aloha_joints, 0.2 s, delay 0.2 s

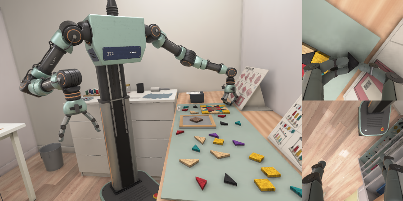R joints -24 40 134 36 -101 -63, 285 -316 112, 0 0 -100, 0 100 0, 126, tips 0 -75 146, 12 74 147, -12 74 147. L joints 8 56 40 61 -70 -150, 321 723 19, 0 0 -100, 30 95 0, 20, tips 0 21 130, 12 -17 131, -12 -16 131. Torso joints 819. Base. Camera 1026 -421 390, -82 53 -24, 56 83 -8
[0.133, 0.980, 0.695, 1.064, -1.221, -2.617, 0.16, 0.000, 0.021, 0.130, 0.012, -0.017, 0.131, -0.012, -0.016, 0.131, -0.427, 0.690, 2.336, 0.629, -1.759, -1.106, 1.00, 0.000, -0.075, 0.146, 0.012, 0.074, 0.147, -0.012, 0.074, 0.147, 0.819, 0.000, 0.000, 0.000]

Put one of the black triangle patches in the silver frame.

[-0.024, 1.052, 0.913, 1.162, -1.241, -2.430, 0.04, 0.000, 0.015, 0.127, 0.012, -0.011, 0.129, -0.012, -0.012, 0.129, -0.428, 0.691, 2.336, 0.629, -1.758, -1.105, 1.00, 0.000, -0.075, 0.146, 0.012, 0.074, 0.147, -0.012, 0.074, 0.147, 0.819, 0.000, 0.000, 0.000]
